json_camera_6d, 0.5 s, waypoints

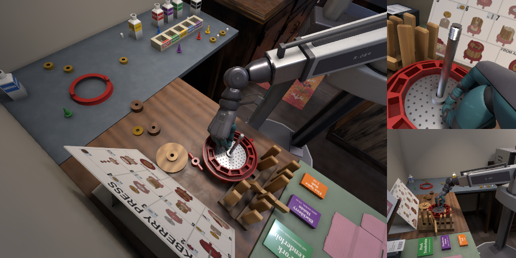R 119 60 655, 24 70 67, -62 64 -45, 0, tips 16 40 118, 17 56 121, 7 32 76, -8 29 71, -18 29 63. Base. Camera 641, 10 -52 -85
{"arm": {"position": [0.119, 0.060, 0.655], "rotation": [0.747, 0.310, -0.589, -0.621, 0.641, -0.450], "gripper": 0.000, "thumb": [0.016, 0.040, 0.118], "index": [0.017, 0.056, 0.121], "middle": [0.007, 0.032, 0.076], "ring": [-0.008, 0.029, 0.071], "little": [-0.018, 0.029, 0.063]}, "base": [0.000, 0.000, 0.000]}

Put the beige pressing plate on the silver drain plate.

{"arm": {"position": [0.118, 0.054, 0.656], "rotation": [0.730, 0.361, -0.580, -0.647, 0.637, -0.418], "gripper": 0.000, "thumb": [0.017, 0.041, 0.118], "index": [0.017, 0.053, 0.121], "middle": [0.007, 0.032, 0.076], "ring": [-0.009, 0.029, 0.069], "little": [-0.017, 0.029, 0.065]}, "base": [0.000, 0.000, 0.000]}
